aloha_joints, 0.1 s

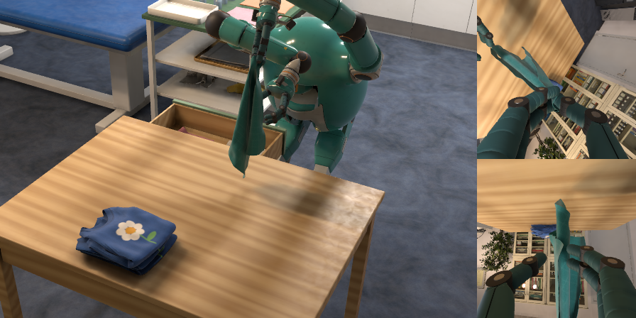R joints 154 32 -93 102 56 -96 17, 595 59 975, 90 -13 -42, 12 99 -6, 29, tips 0 -23 145, 12 23 147, -12 22 147. L joints 166 38 -84 49 -97 97 72, 665 72 1196, 67 14 -73, 61 46 64, 0, tips 0 2 145, 12 -3 147, -12 -4 147. Torso joints 271. Base. Camera 2224 767 1978, -75 -36 -55, -45 89 2
[2.896, 0.671, -1.472, 0.863, -1.690, 1.694, 1.263, 0.00, 0.000, 0.002, 0.145, 0.012, -0.003, 0.147, -0.012, -0.004, 0.147, 2.680, 0.567, -1.632, 1.786, 0.979, -1.670, 0.292, 0.23, 0.000, -0.023, 0.145, 0.012, 0.023, 0.147, -0.012, 0.022, 0.147, 0.271, 0.000, 0.000, 0.000]

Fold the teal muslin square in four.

[2.896, 0.672, -1.472, 0.863, -1.690, 1.694, 1.263, 0.00, 0.000, -0.014, 0.136, 0.012, 0.011, 0.140, -0.012, 0.012, 0.140, 2.678, 0.566, -1.633, 1.780, 0.975, -1.664, 0.287, 0.23, 0.000, -0.023, 0.145, 0.012, 0.023, 0.147, -0.012, 0.022, 0.147, 0.271, 0.000, 0.000, 0.000]
